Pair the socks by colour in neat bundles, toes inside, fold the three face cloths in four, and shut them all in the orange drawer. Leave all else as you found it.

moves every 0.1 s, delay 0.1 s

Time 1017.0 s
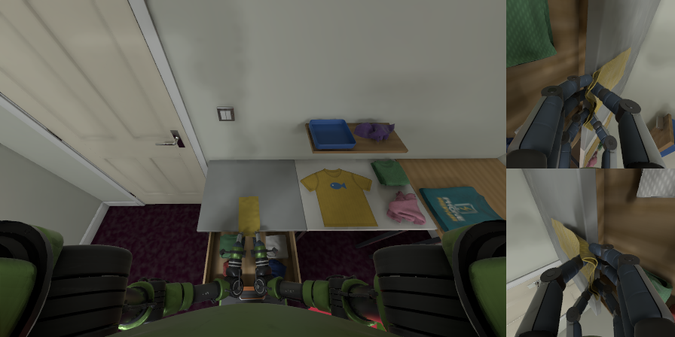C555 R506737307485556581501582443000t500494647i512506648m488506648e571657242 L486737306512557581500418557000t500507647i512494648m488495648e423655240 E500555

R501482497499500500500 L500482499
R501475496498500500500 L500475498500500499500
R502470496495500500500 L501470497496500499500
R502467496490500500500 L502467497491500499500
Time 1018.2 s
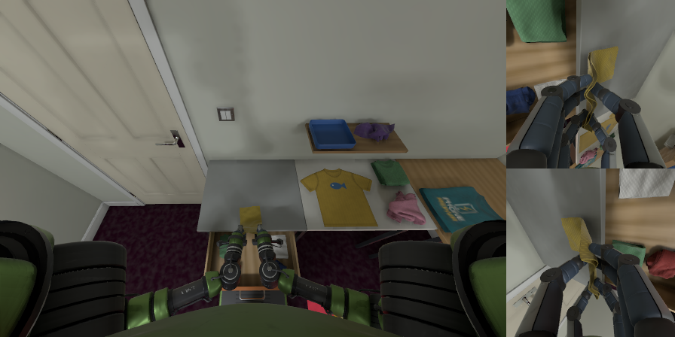C555 R508708303486587548501549413000t500494647i512506648m488506648e594649229 L488708303513586549498451587000t500507647i512494648m488495648e405647226 E500555

R505463499481500500500 L505462499480501500500
R505463500482500500500 L505462499482500500500
R504463500484500500500 L504463500484500499500
R504463500485500500500 L504464500485500499500
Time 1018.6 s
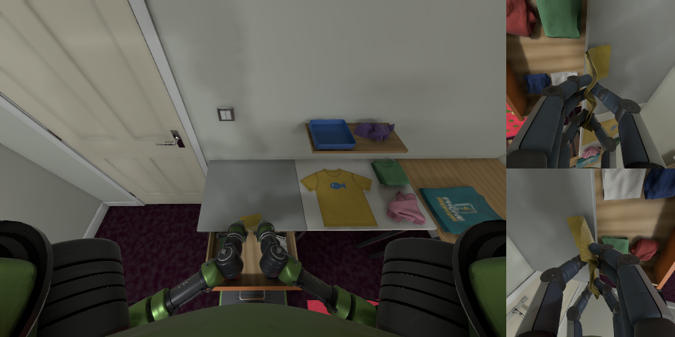C555 R510698303486594531501531405000t500494647i512506648m488506648e591649224 L490698302513594532498468595000t500507647i512494648m488494648e409648222 E500555

R504465500486499499500 L504466500485500500500
R504470501486499499500 L504470501486501500500
R503484504488499500500 L503483504488501500500
R503499507489500500500 L502499507489501500500
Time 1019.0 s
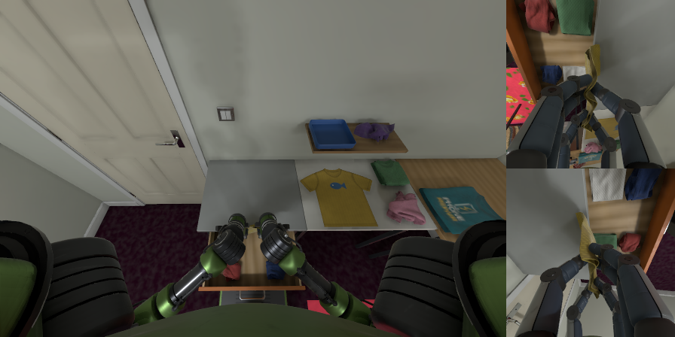C555 R511687303486598516501516401000t500494647i512506648m488506648e584651222 L491687302514598517498483599000t500507647i512493648m488495648e417650221 E500555

R502515509492500500500 L501515509492500500500
R501525510494500500500 L500526509494500500500
R500531509496500500500 L500531509496500500500
R500534508497500500500 L499533508497500500500
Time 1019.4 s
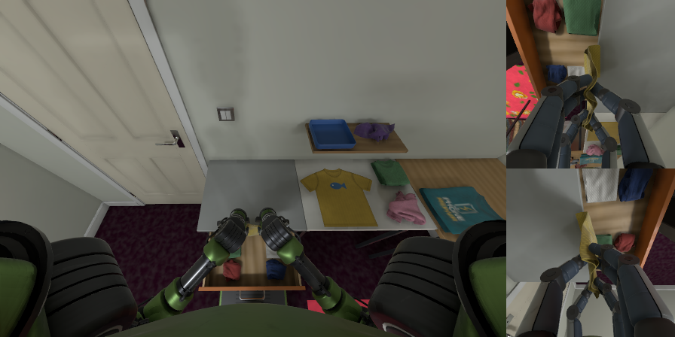C555 R511693306486599506502506400000t500494647i512506648m488506648e577653222 L491693305514599507499493600000t500507647i512493648m488495648e425653222 E500555

R500533507498500500500 L499533508498500500500
R500531507498500500500 L499531507498500500500
R500525505 L500525506
R501519504 L500518504
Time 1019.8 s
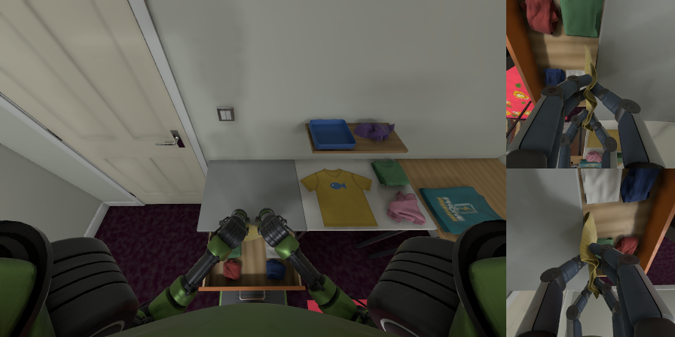C555 R511703308486599503502504400000t500494647i512506648m488506648e575654223 L491703307514599504499496600000t500506647i512493648m488495648e427653222 E500555

R501511502 L500511502
hold
hold
hold
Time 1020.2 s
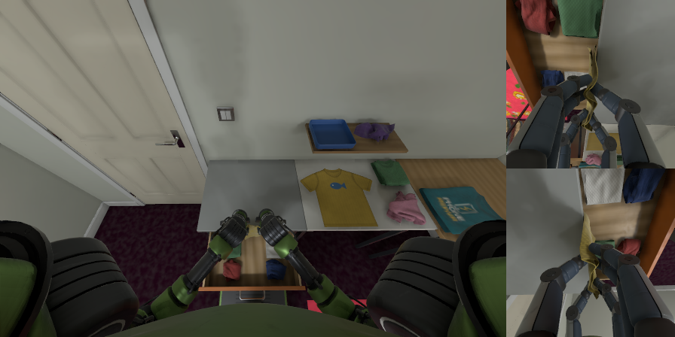C555 R511707309486599503502503400000t500494647i512506648m488506648e574654223 L491706308514599504499496600000t500506647i512493648m488495648e428654223 E500555

hold
hold
hold
hold
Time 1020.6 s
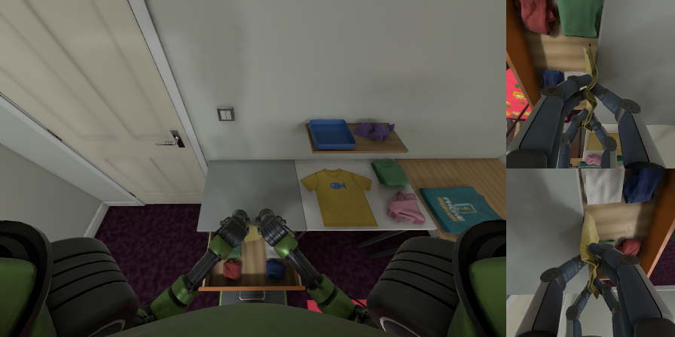C555 R511707309486599503502503400000t500494647i512506648m488506648e574654223 L491707308514599504499496600000t500506647i512493648m488495648e428654223 E500555

hold
hold
hold
hold
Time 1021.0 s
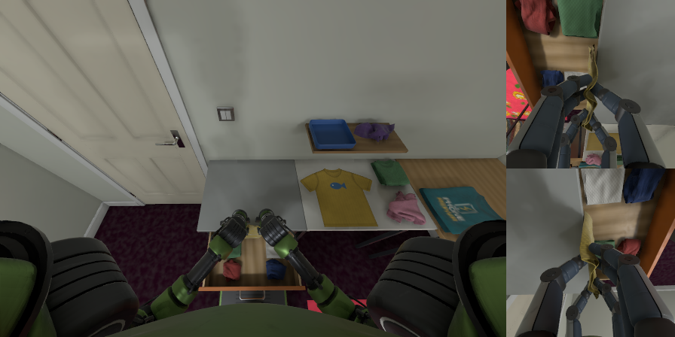C555 R511707309486599503502503400000t500494647i512506648m488506648e574654223 L491707308514599504499496600000t500506647i512493648m488495648e428654223 E500555

hold
hold
hold
hold
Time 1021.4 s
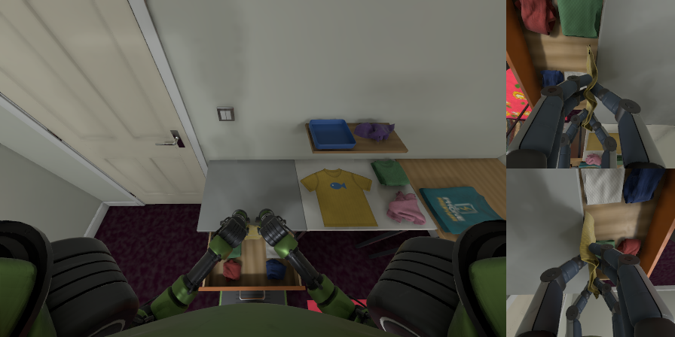C555 R511707309486599503502503400000t500494647i512506648m488506648e574654223 L491707308514599504499496600000t500506647i512493648m488495648e428654223 E500555

hold
hold
hold
hold
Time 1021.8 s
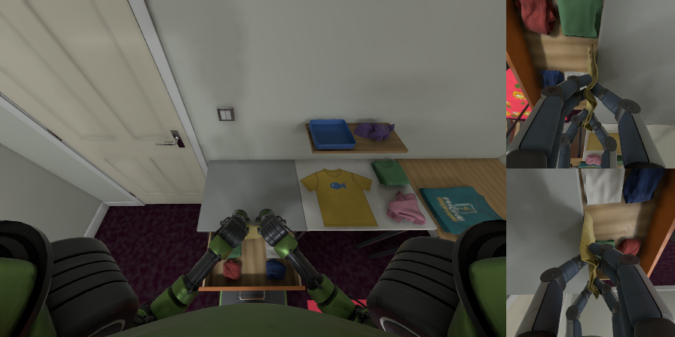C555 R511707309486599503502503400000t500494647i512506648m488506648e574654223 L491707308514599504499496600000t500506647i512493648m488495648e428654223 E500555

hold
hold
hold
hold
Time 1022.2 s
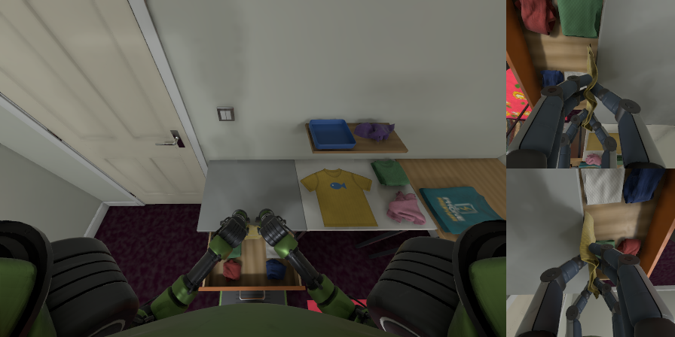C555 R511707309486599503502503400000t500494647i512506648m488506648e574654223 L491707308514599504499496600000t500506647i512493648m488495648e428654223 E500555

hold
hold
hold
hold
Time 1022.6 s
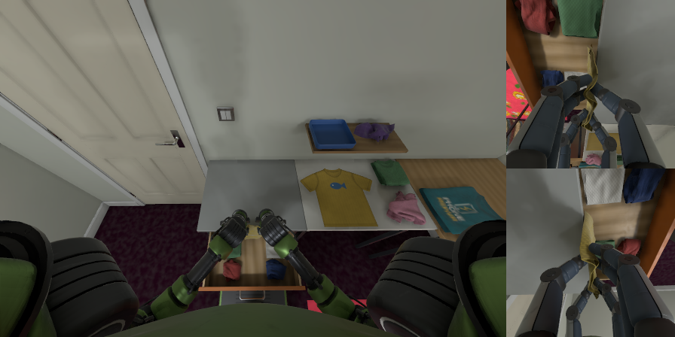C555 R511707309486599503502503400000t500494647i512506648m488506648e574654223 L491707308514599504499496600000t500506647i512493648m488495648e428654223 E500555

hold
R500504498 L499504499
R499508497 L499509497499499500500
R499513492 L498513493
R499515488 L498516488
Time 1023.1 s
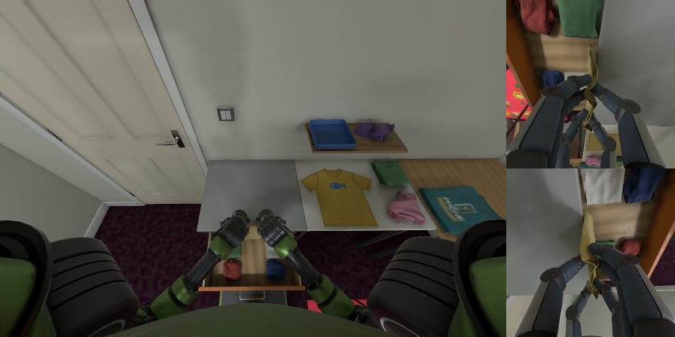C555 R511709308486599503502503400000t500494647i512506648m488506648e575654223 L491709307514599504498497600000t500506647i512493648m488495648e427654223 E500555

R499517482 L499517483
R499517478 L499517478
R500518475500501500500 L499518475
R500518474 L499518473
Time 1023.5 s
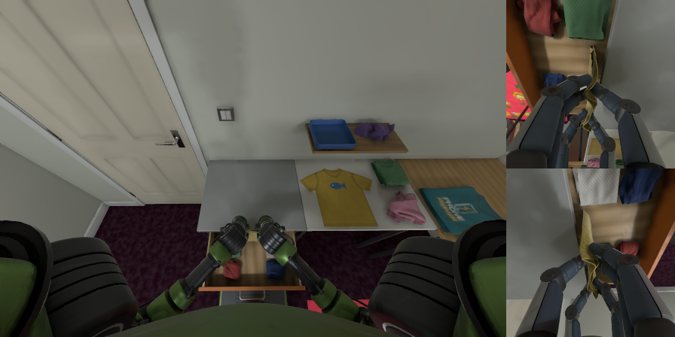C555 R510714302486599503501503400000t500494647i512506648m488506648e579652222 L491714301514599504498497600000t500506647i512493648m488495648e423652221 E500555

R501519473 L500519474
R501519473 L500519474
R501520473 L500520474
R500519474 L500520473
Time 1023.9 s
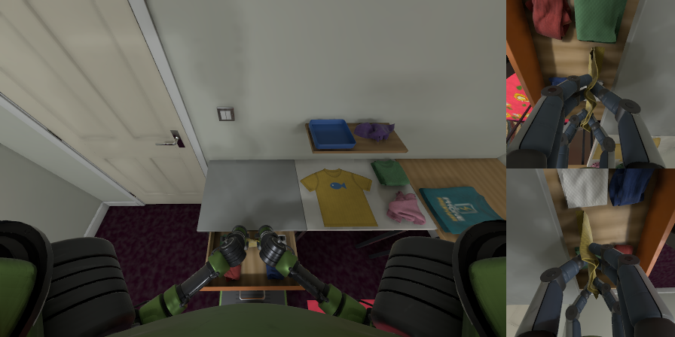C555 R511721293486599503501504400000t500494647i512506648m488506648e586650222 L491721293514599504498496600000t500506647i512493648m488495648e417650222 E500555

R501520474 L500520473
R501520474 L500519474
R501520474 L500520474
R501520474 L500520474
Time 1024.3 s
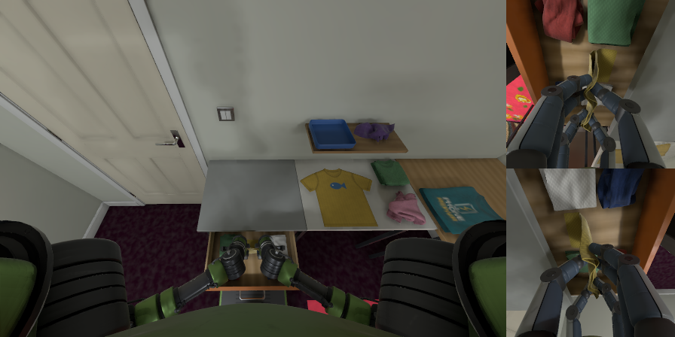C555 R511727285486599503501504400000t500494647i512506648m488506648e591649225 L491727285514599504498496600000t500506647i512493648m488495648e411649225 E500555

R501520474 L500521474
R501521474 L500521475
R501521475 L500521475
R500520476 L500520475
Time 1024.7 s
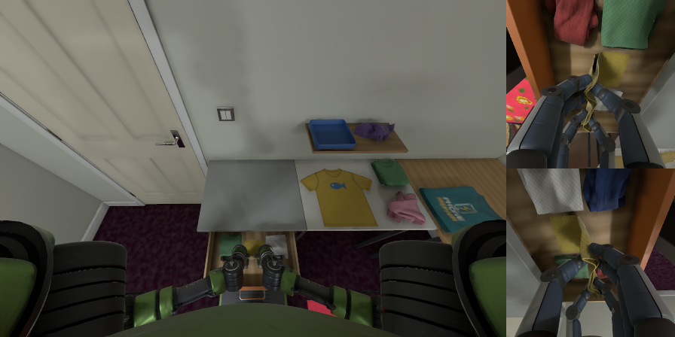C555 R511733277486599504501504400000t500494647i512506648m488506648e594649230 L491733277514599504498496600000t500506647i512493648m488495648e408649230 E500555

R500519477 L500519476
R500517478 L500518478
R500515481 L500515482
R501512485 L500512486
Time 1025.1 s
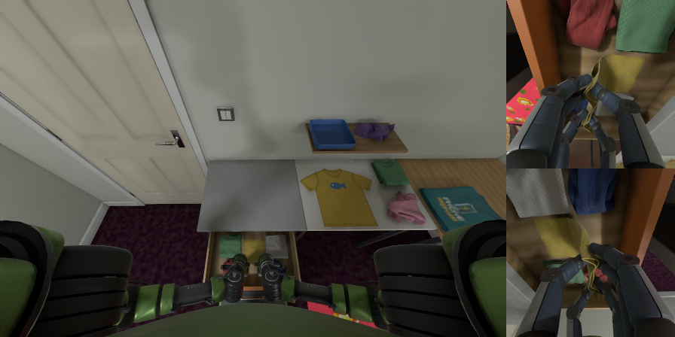C555 R511739270486599504501504400000t500494647i512506648m488506648e596649237 L491739270514599504498496600000t500506647i512493648m488495648e406649238 E500555

L500507491
hold
R500501498
L499500499500500501500
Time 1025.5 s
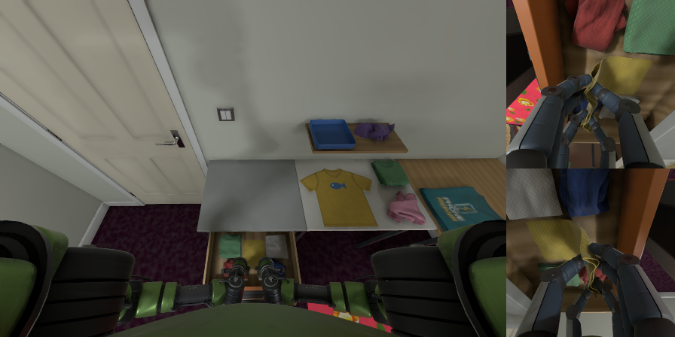C555 R511742267486599503501504400000t500494647i512506648m488506648e596649241 L491742267514599504498497600000t500506647i512493648m488495648e407649241 E500555

hold
L500500499
hold
hold
R501501502 L500501503
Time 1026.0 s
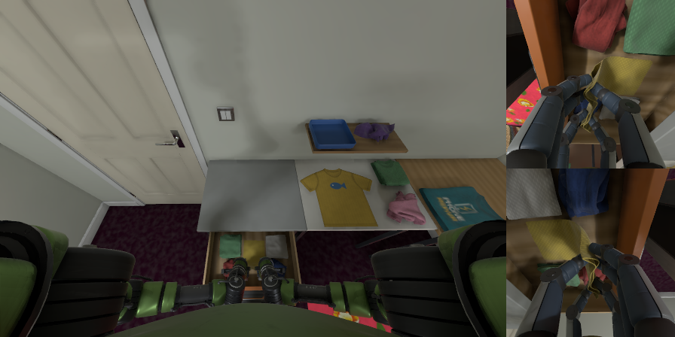C555 R511742267486599503501503400000t500494647i512506648m488506648e596649241 L491742267514599504498496600000t500506647i512493648m488495648e407650241 E500555

R501502506 L500502506
R501503510 L500503510
R501504513500499500500 L500504513
R501504515 L500504515500501500500
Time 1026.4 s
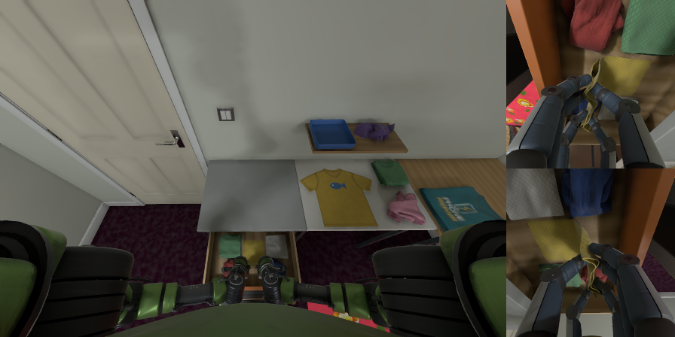C555 R511743269486599503501503400000t500494647i512506648m488506648e595649239 L491743269514599504498497600000t500506647i512493648m488495648e408650240 E500555

R501504517 L501505517
R501504518 L501505519
R501505519 L501505519
R500505519 L500505519
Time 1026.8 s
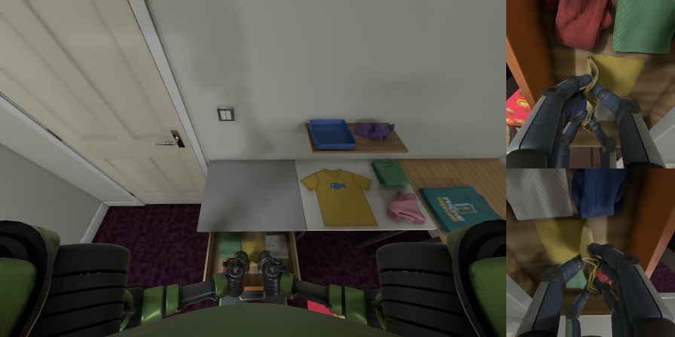C555 R511744276486599503502503400000t500494647i512506648m488506648e592650233 L492744275514599503499497600000t500506647i512493648m488495648e411651234 E500555

R501506519 L500505519
R501507519 L500507519
R501508518500500500500 L501508519
R501509517499500499500 L501509518499500500500
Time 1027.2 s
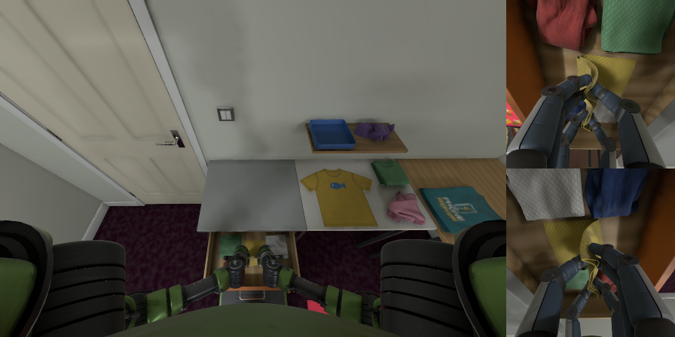C555 R511747282486599503502503400000t500494647i512506648m488506648e588651229 L492747282514599503499497600000t500506647i512493648m488495648e416652230 E500555

R501510517 L500510517
R501512516499500500500 L500512516
R501512515 L500513515
R501514514 L500514514
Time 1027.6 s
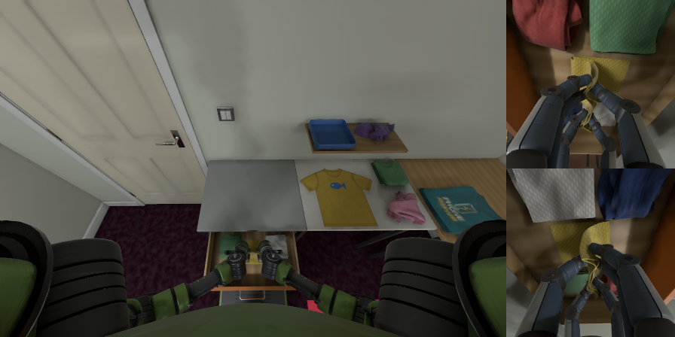C555 R512750287486599501502502400000t500494647i512506648m488506648e582653227 L492750287514599502499498600000t500506647i512493648m488495648e421653229 E500555

R501514513 L501514513
R501516512 L501515512
R501516510 L501516511
R501517509 L501517510499500499500
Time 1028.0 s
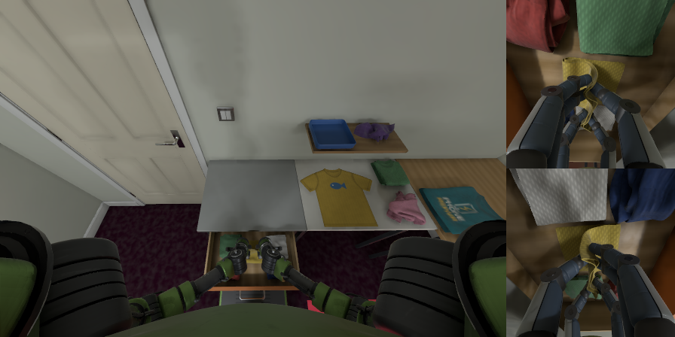C555 R512755291486599501502501400000t500494647i512506648m488506648e577654228 L493755291514599502499498600000t500506647i512493648m488495648e426655230 E500555

R500517508499500500500 L500518508
R501517507 L500517507499500500500
R500515506 L499516505499500500500
R500513504499500500500 L500513504
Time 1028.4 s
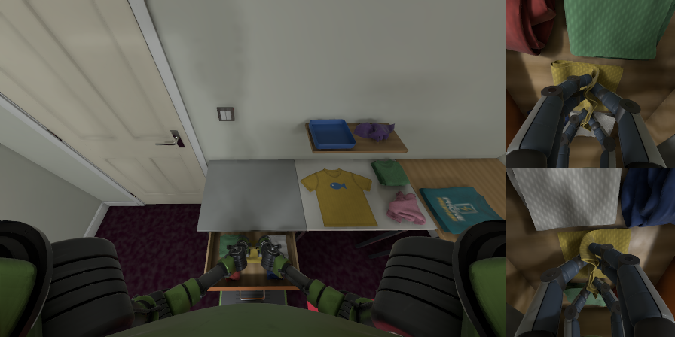C555 R512760293486599500502501400000t500494647i512506648m488506648e574655230 L492760293514599501499499600000t500506647i512493648m488495648e429656231 E500555

R501510503 L500510503499500500500
R500507502 L500506502
hold
L500501500
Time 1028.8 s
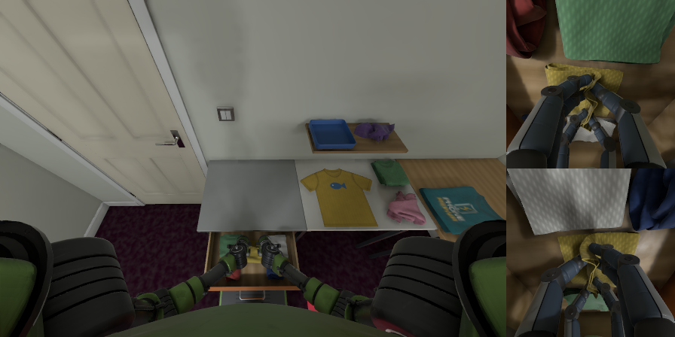C555 R512764294486599500502500400000t500494647i512506648m488506648e571656231 L493764294514599500499500600000t500506647i512493648m488495648e432656233 E500555

hold
hold
R501500500502501500500t500514493i500490495m500490495 L499501500502499500500t500486493i500511494m500510495
R501500500504501500500t500501496i500501497m500501497 L499501500504499501500t500498497i500500497m500499498
R501500500506501500500t500487499i500513499m500513499 L499500501507499501500t500513498i500488498m500487499
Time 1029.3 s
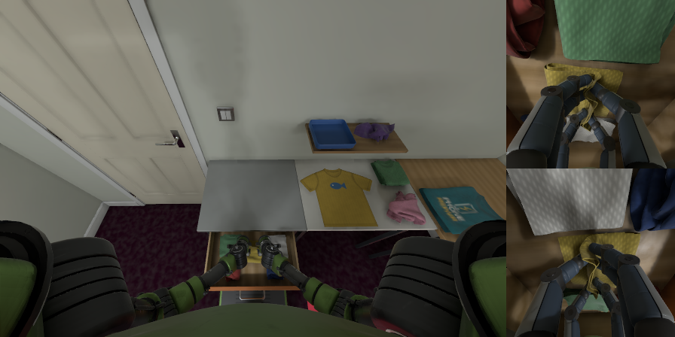C555 R512764295486599501501501400000t500494646i512506648m488506648e571656231 L493764295514599501499499600000t500506647i512493648m488494648e432656233 E500555

R500499501508500500500t500482499i500517499m500517499 L500499501508500500500t500518499i500484499m500483499
R500498502509500500500t500482500i500517500m500517500 L500498502509500500500t500519500i500483500m500482500
R499498502509500500500t500490500i500509500m500509500 L501498503509500500500t500510500i500491500m500490500
R500498503509500500500t500497500 L501498503510500500500m500496500
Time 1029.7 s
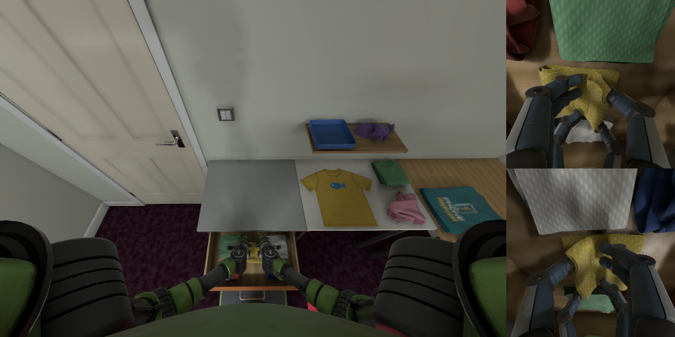C555 R512764295486599509501509400027t500477645i512521646m488522646e572656232 L492764295513599510498491600028t500523645i512478647m488478646e431656233 E500555

R500497503509500500500 L500497503510500500500
R500497503510500500500 L500497502510500500500t500499500m500501500
R499497502510500500500 L500497502509500500500
R499497503510500500500 L500497503509500500500
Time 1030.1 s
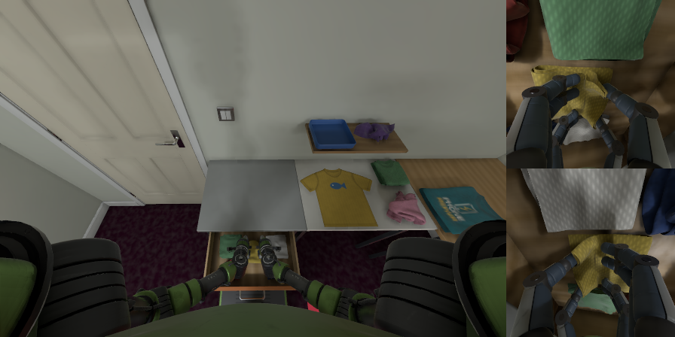C555 R512763297487597521501521402030t500476645i512523646m488523646e574656233 L492763297513597521498479598030t500524645i512477646m488477646e430656234 E500555

R499496504509500501500 L500497504509500500500
R500496504508500501500 L500496504509500500500
R499496503507499501500 L500496504508500500500
R500497503506499500500 L500497503506500500500
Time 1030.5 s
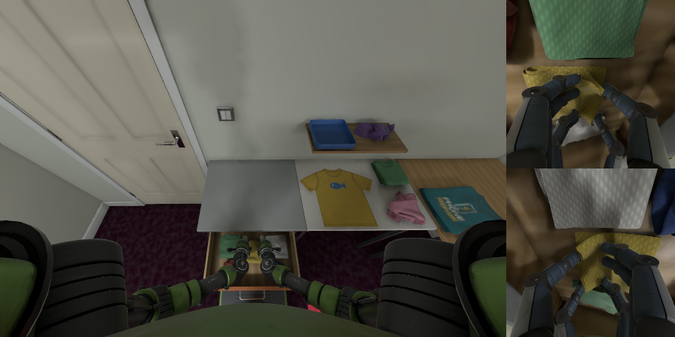C555 R512762298486594530501530405030t500476645i512523646m488523646e575656234 L492762298513594531498469595030t500524645i512477646m488477646e429656236 E500555

R500498503505500500500 L500497503504500500500
hold
R500499502 L500499501
hold
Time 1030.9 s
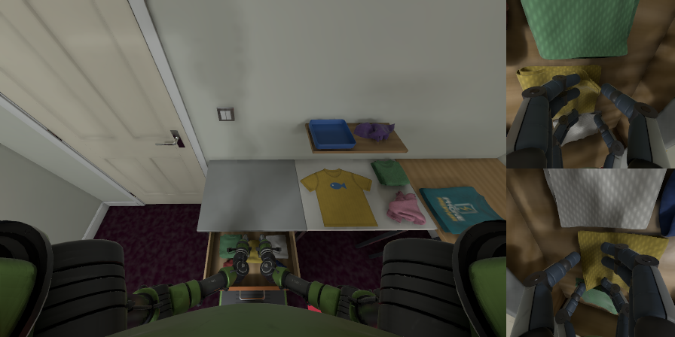C555 R512761299486593534501534406030t500476645i512523646m488523646e575656234 L492761299513593534498466594030t500524645i512477646m488477646e429656236 E500555

hold
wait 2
R500498499502500500500 L500498501502500500500
R500497500504499500500 L500497503504501500500
R501496500505499500500 L499496503506501500500
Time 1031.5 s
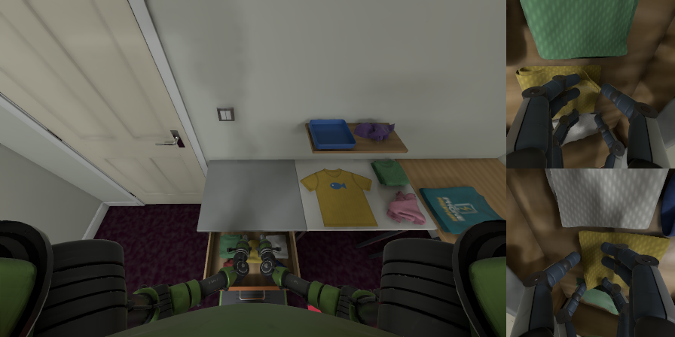C555 R512761299486593535501535406030t500476645i512523646m488523646e575656235 L492761300513593535498465594030t500524645i512477646m488477646e429656236 E500555

R502495500506500500500 L499495503507501500500
R502495499507500500500 L499495502507500500500
R502494499507500500500 L499494501507500500500
R501493498507500500500 L499493500507500500500
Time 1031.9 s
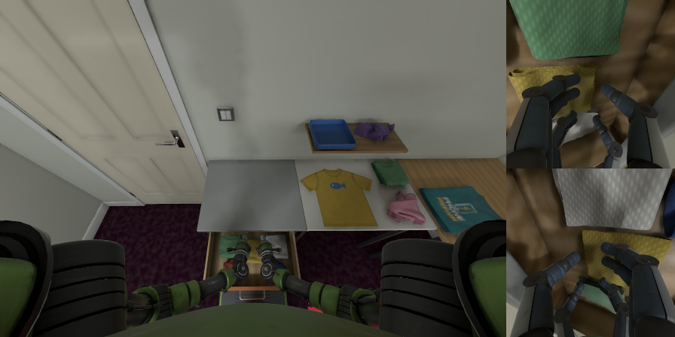C555 R513759300486590541501541409030t500476645i512523646m488523646e576655235 L492759301513590542499458591029t500524645i512477646m488477646e429656237 E500555

R502493499506500500500 L499492499506500500500
R502492499505500500500 L499492499505500500500
R502492499504500500500 L499492498504500500500
R502492498 L499493498
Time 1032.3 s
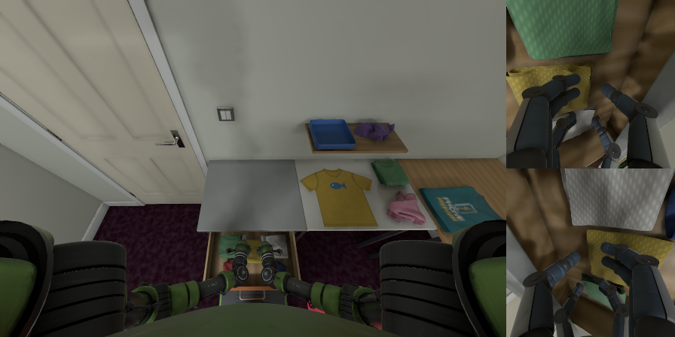C555 R513757300486588546502547412030t500476645i512523646m488523646e578655236 L492757301513587547499453588029t500524645i512477646m488477646e428656237 E500555

R502493499502500500500 L499493498502500500500
R502493499502500500500 L499493498502500500500
hold
hold
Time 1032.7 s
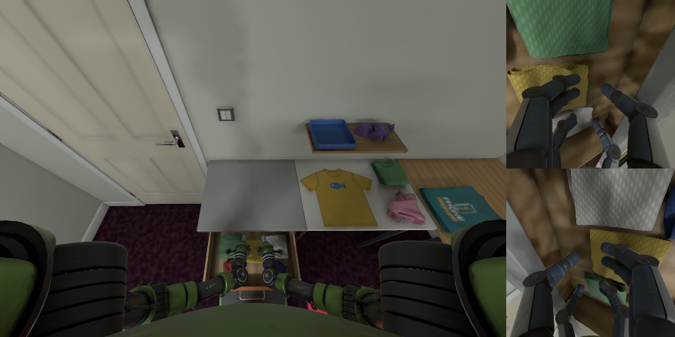C555 R514755299486586549502549413030t500476645i512523646m488523646e580655236 L492755300513586549499450587029t500524645i512477646m488477646e426655237 E500555

hold
hold
R502493498t500495500i500505500m500505500 L500494498501500501500t500503500i500497500m500497500
R503487497 L500487495502499501500
R505479496 L500479492505499501500
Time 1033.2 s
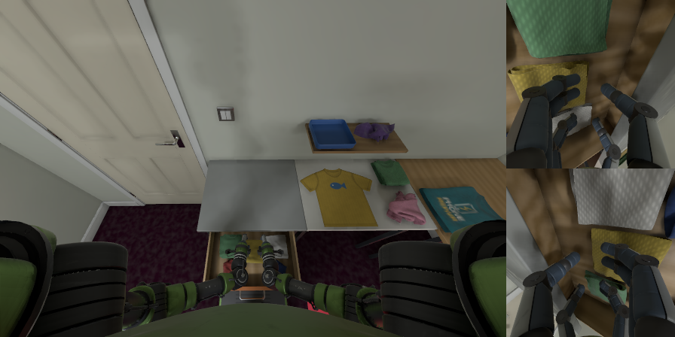C555 R514753299486586549501550413034t500474645i512525646m488525646e582654236 L491753300513585550499449586032t500525645i512476646m488476646e425655237 E500555

R507474496501500500500 L500474491507498501500
R509469497 L501470490509498502500
R512466498 L502468491510498503500
R515464500501500500500 L503467493511498503500
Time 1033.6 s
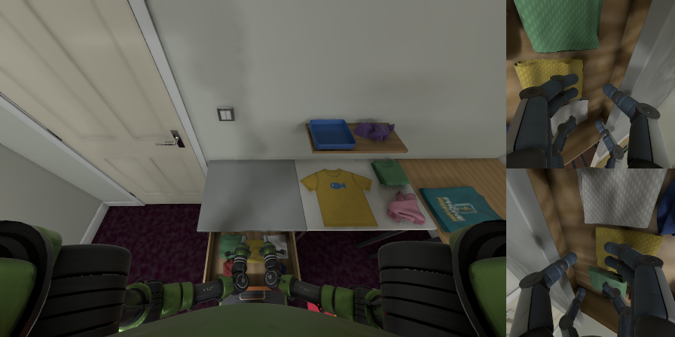C555 R516745298486586550502550414040t500471645i512528646m488528646e589651233 L492745297511581557498443582035t500527645i512474646m488474646e420654240 E500555

R517464501 L504468494511497503500
R519464503502500500500 L505468496512497503500
R520465504 L506468497512497503500
R521466506 L507469499513497503500
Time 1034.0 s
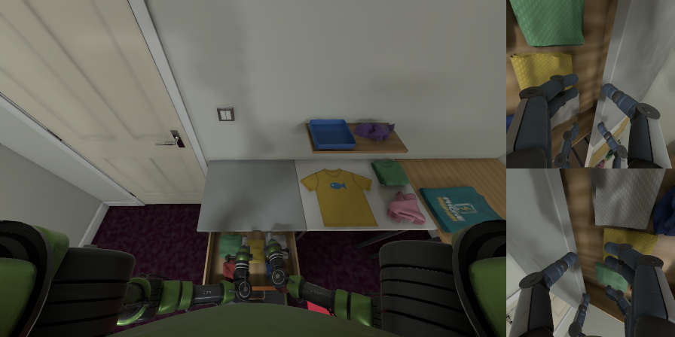C555 R522733299486585550502551414040t500471645i512528646m488528646e597647227 L493734296506574567498433574035t500527645i512474646m488474646e420654244 E500555

R522468507502500500500 L508471500513497503500
R523470507 L508473501513497503500
R522473506502500500500 L508475501512497503500
R519478506 L507479502510497503500
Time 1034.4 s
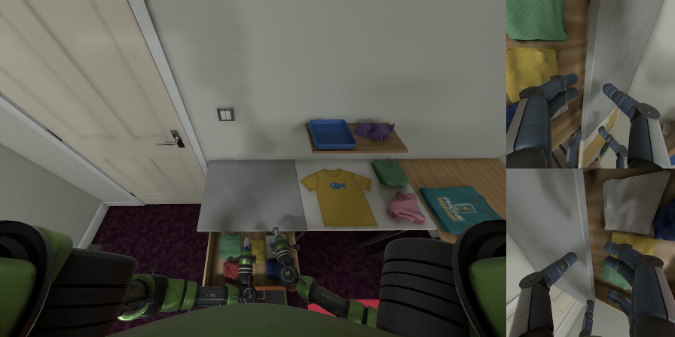C555 R529723301486585551502552415040t500471645i512528646m488528646e599642214 L495724296501564577499423564035t500527645i512474646m488474646e423655245 E500555

R515483505 L505484501507498502500
R509489503 L503490501
hold
L500498501501500500500
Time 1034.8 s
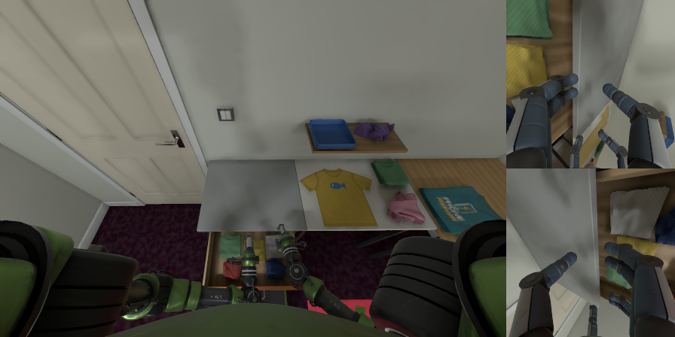C555 R534718302486584552501553415040t500471645i512528646m488528646e596639205 L497719297499558582499418558035t500527645i512474646m488474646e425656246 E500555

hold
L500500500
hold
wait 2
B494500500
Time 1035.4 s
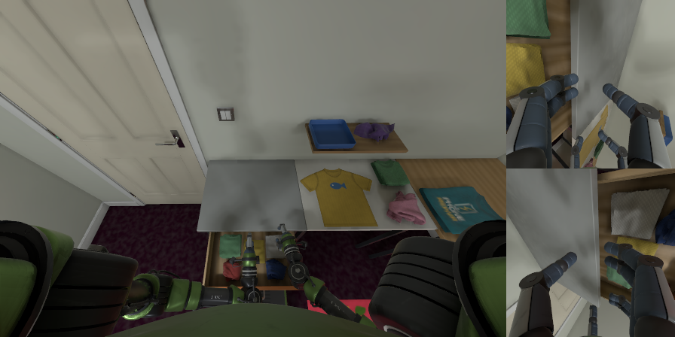C555 R534717302486584552501553415040t500471645i512528646m488528646e596639205 L497719297499557582499418557035t500527645i512474646m488474646e425656245 E500555

B484500500
B472500500
B462499500
B453499500
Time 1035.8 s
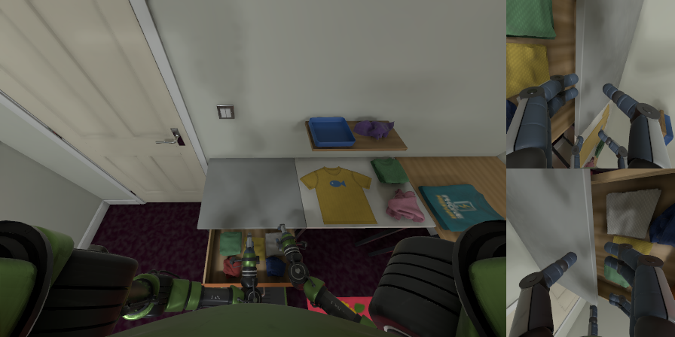C555 R532720295485584552502553415040t500471645i512528646m488528646e596641195 L495722289498558582499418558035t500527645i512474646m488474646e424658234 E500555

B446499500
B440500500
B437500500
B437499501
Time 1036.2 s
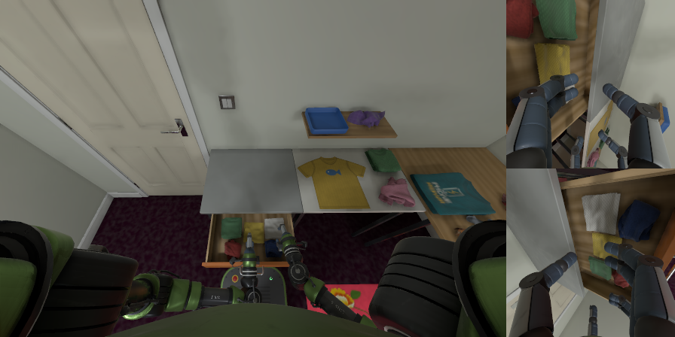C555 R533714293485584552502553415040t500471645i512528646m488528646e596636192 L496716287498557582499418557035t500527645i512474646m488474646e425652232 E500555

B439499501
B442500500
B447500500
B454499500
